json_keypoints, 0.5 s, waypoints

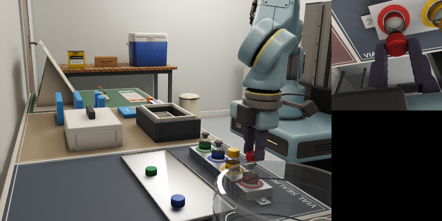R 418 385 88, 0 -1 -100, 0 -100 1, 24. Camera 778 871 308, -33 -91 -23, -94 34 1
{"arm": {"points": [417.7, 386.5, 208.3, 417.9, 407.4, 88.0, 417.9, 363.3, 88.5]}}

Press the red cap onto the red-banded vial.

{"arm": {"points": [419.8, 386.3, 188.6, 419.9, 395.2, 68.5, 420.0, 374.9, 68.7]}}
